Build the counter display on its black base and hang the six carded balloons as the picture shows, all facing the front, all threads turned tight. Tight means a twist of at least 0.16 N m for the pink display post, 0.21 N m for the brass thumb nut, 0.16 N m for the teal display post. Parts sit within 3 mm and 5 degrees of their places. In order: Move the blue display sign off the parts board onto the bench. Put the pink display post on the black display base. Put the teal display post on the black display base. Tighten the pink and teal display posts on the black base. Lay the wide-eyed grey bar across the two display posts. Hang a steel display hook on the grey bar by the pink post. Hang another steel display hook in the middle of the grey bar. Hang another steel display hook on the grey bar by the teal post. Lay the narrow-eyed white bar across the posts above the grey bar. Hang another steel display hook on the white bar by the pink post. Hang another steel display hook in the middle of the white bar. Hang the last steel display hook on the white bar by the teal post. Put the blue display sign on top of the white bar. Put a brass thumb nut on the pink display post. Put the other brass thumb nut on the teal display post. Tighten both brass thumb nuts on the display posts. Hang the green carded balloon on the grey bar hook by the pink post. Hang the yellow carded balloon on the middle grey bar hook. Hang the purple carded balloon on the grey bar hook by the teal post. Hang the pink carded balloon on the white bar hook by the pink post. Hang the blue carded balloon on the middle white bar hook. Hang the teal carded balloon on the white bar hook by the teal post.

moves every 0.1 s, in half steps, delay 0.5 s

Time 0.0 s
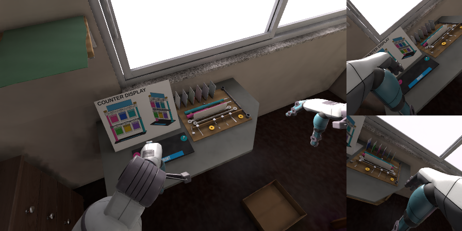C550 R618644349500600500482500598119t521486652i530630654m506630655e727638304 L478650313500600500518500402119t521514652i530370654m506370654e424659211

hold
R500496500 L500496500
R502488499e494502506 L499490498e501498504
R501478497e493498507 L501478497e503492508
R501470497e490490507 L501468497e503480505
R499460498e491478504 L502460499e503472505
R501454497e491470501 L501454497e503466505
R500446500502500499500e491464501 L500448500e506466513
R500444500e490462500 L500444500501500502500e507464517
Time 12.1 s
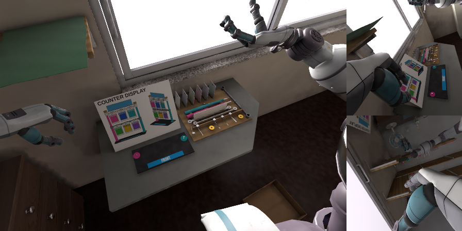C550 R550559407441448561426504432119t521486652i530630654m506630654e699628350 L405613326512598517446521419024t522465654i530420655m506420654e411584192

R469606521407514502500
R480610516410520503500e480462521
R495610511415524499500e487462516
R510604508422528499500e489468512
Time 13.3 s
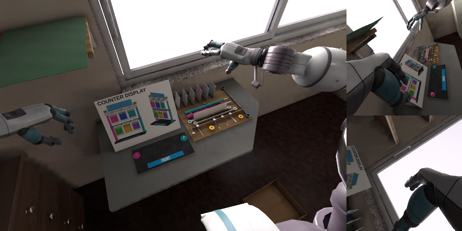C550 R544618419472577557426445538119t521486652i530630654m506630654e692611359 L405613326512598517446521419024t522465654i530420655m506420654e411584192

R542538484468526492500e500504500
R541534482471524493500e497508499
R537530483474522493500e496506501
R532524483478520493500e498502501
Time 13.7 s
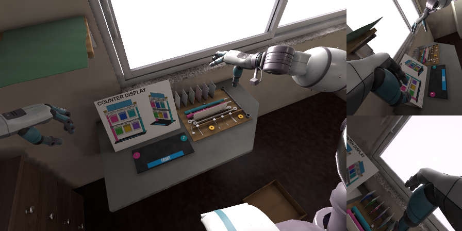C550 R554631417485593534437465569119t521486652i530630654m506630654e692611359 L406612326512598517446521419024t522465654i530420655m506420654e411584192

R529522483481518493500e500502500
R524516486484514494500e500502500
R520512487487512495500e498502501
R517512489489510495500
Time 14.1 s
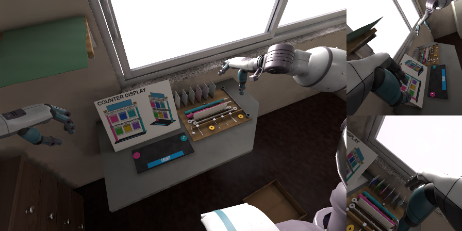C550 R562638413493598517448481583119t521486652i530630654m506630654e692612358 L405612326512598517446521419024t522465654i530420655m506420654e411584191

R512508492492506496500
R507504496495504496500
hold
hold
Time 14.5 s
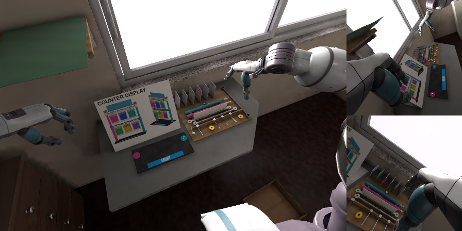C550 R568642408498600504459496591119t521486652i530630654m506630654e693613358 L405612326512598517446521419024t522465654i530420655m506420654e411584192

hold
R490516507t500502501i500498501m500497500
R476534514501500502500t500505501i500494501m500494500
R458558524t500509501i500491501m500491500
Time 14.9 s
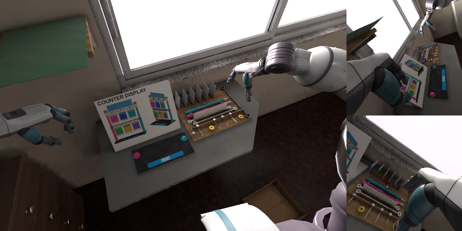C550 R570644407500600500462500593119t521486652i530630654m506630654e692613358 L405612326512598517446521419024t522465654i530420655m506420654e411584192

R447570529503500501500t500510501i500490500m500490500
R441578530503500501500t500511500i500491500m500489500
R441578530504498502500t500511500i500490500m500489500e452540518
R441578530504498502500t500511500i500490500m500489500e454538517
R444578531505500504500t500511500i500489500m500489500e450542515
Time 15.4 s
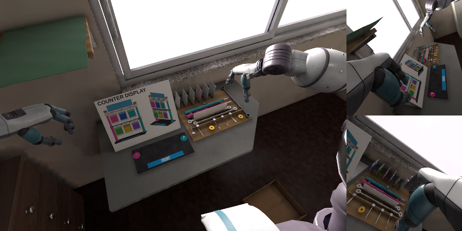C550 R568647408500600500462500593118t522489653i530627654m506628654e690615359 L406612326512598517446521419024t522465654i530420655m506420654e411584192

R442580529504500502500t500511500i500489500m500489500e447544514
R444576531506500501500t500510500i500489500m500489500e448540513
R452564525t500510500i500489500m500489500e458532509
R465546519504500502500t500509500i500489500m500489500
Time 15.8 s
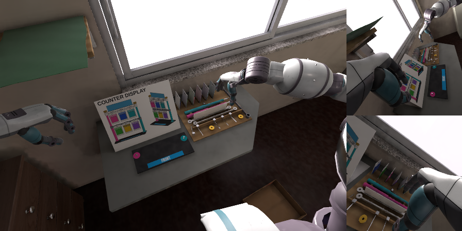C550 R555664415499600501461499592088t522504653i530612655m506613654e678625365 L405612326512598517446521419024t522465654i530420655m506420654e411583192

R479524512t500509500i500489500m500489500
R492514506t500509500i500489500m500489500
R497504502t500509500m500489500
Rt500510500i500494500m500495500
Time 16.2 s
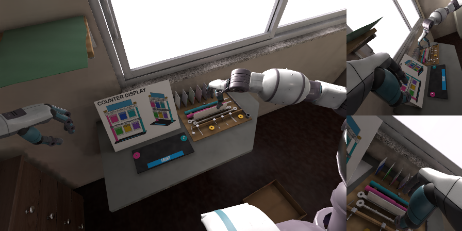C550 R543679421499600503461497592062t522517653i530598655m506599654e667633367 L405613326512598517446521419024t522465654i530420655m506420654e411584192

Rt500499500i500498500m500499500
Rt500508498i500491498m500497499
Rt500501500i500498500m500498500
Rt500504500
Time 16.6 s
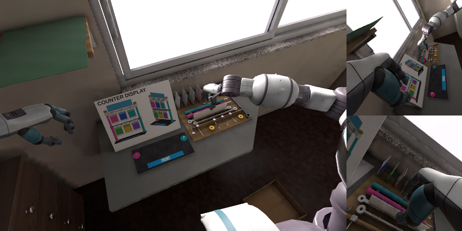C550 R540684424498600504461495592037t522527653i530585655m506585655e665635368 L406612326512598517446521419024t522465654i530420655m506420654e411583192

R500504500t500507498i500496499m500498499
R499520498t500501500i500501500m499500500
R501534497502500499500m500500501
R501540497m500501501
